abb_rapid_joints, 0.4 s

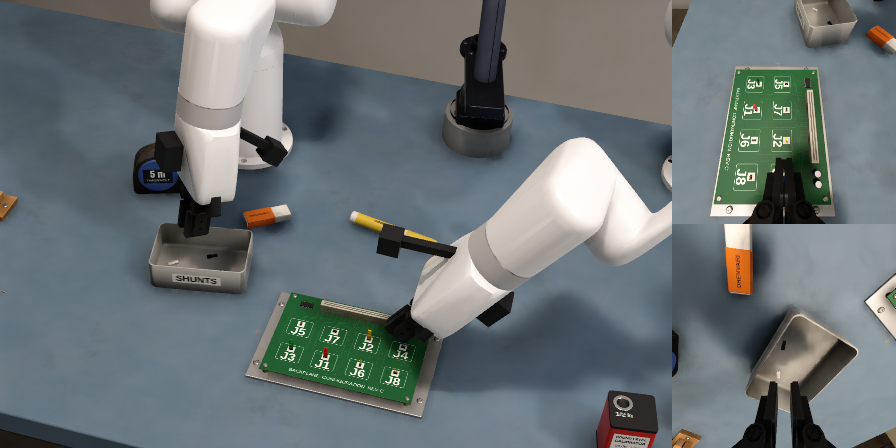R joints -8 -31 7 174 -7 33 -117, 320 -361 84, 8 -13 -99, 86 51 0, 12. L joints -13 44 55 120 -8 18 -64, 450 -91 61, -10 -55 -83, -98 18 0, 1. Camera 1351 -143 996, -75 -3 -66, -8 100 4
T_ROB_R: MoveAbsJ [-8.4,-31.4,7.1,173.5,-6.9,32.8,-117.4], vmax, fine, tool0;
T_ROB_R: g_MoveTo 12.0;
T_ROB_L: MoveAbsJ [-12.5,44.1,54.7,120.2,-7.7,18.4,-64.2], vmax, fine, tool0;
T_ROB_L: g_MoveTo 0.6;

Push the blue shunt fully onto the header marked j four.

T_ROB_L: MoveAbsJ [-2.0,38.0,46.8,116.4,-10.4,24.5,-56.4], vmax, fine, tool0;
T_ROB_L: g_MoveTo 0.0;
